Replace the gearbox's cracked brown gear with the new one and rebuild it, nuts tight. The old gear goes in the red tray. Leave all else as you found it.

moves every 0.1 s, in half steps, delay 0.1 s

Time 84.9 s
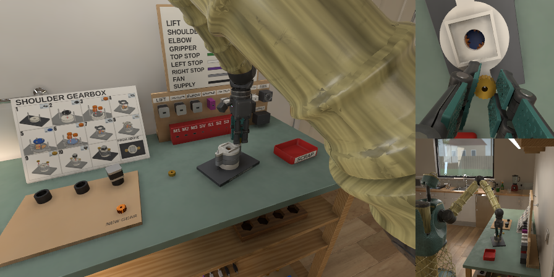C528 R526583409501600500483500599021e479461320

hold
R500498500500500500500
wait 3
R499500498498528501510
R498500497498556501500
R498500497500582500500
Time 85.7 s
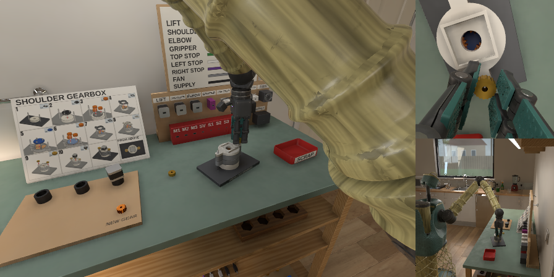C528 R526583409500600500503500600032e476464319

R499498498500600500500
R502500499500608500500
R502500499500608500500
R502500499500610500500
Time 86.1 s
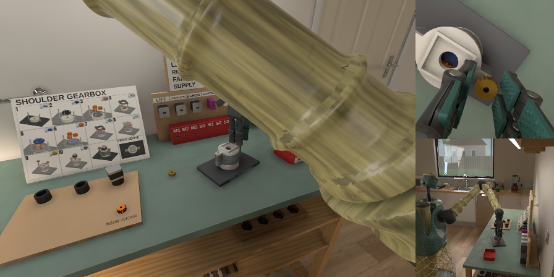C528 R525583409500600500565500576031e467475318

R502498499500610500500
R502498499500610500500
R502500499500610500500
R502500499500608500500
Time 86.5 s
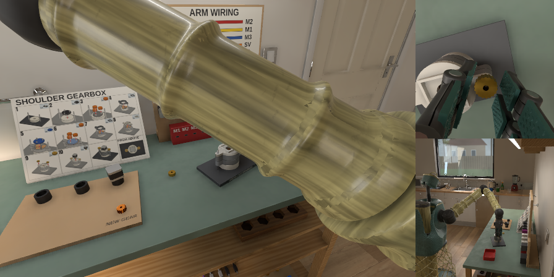C528 R526583409500600500600500492031e456493318

R500500500500604500500
R502500499500604500500
R502498499500604500500
R502498499500604500500
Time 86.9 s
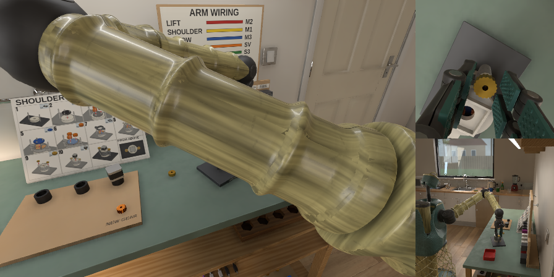C528 R525583409500600500564500423031e451504318

R500500500500604500500
R502500499500604500500
R502500499500604500500
R502498499500604500500
